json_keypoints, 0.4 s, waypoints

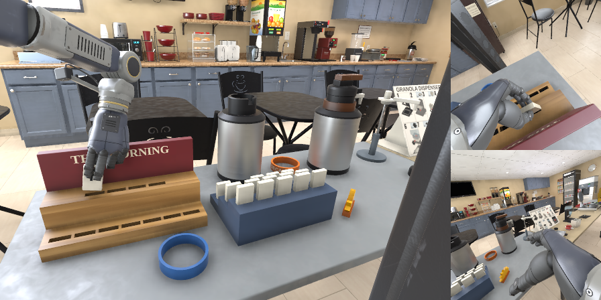R 299 -304 1049, 52 62 -58, 85 -45 28, 96, tips 15 -12 123, 21 106 124, 4 106 125, -13 107 122, -28 104 102. L 322 468 903, 7 39 -92, 87 44 24, 8, tips 15 -34 124, 24 -57 125, 6 -58 125, -10 -43 56, -22 -42 51. Base. Camera -141 107 1173, 91 14 -39, 16 -99 2
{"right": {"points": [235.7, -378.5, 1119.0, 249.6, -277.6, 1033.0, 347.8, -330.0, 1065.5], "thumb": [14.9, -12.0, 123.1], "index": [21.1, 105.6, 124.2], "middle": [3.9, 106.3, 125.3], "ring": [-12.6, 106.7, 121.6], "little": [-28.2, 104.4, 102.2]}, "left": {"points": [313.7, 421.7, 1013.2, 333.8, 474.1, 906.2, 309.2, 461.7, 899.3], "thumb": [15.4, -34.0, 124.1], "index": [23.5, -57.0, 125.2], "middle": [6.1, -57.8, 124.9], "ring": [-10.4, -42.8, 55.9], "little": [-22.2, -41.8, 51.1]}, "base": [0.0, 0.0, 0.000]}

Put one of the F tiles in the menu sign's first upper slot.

{"right": {"points": [235.4, -378.5, 1119.0, 249.3, -277.7, 1033.0, 347.5, -330.1, 1065.7]}, "left": {"points": [313.4, 421.1, 1001.8, 331.0, 471.9, 894.1, 313.7, 463.3, 889.0], "thumb": [16.1, -43.8, 121.2], "index": [22.9, -51.0, 123.6], "middle": [5.9, -54.3, 123.5], "ring": [-10.6, -43.0, 55.8], "little": [-21.8, -41.9, 51.1]}, "base": [0.1, 0.0, 0.000]}
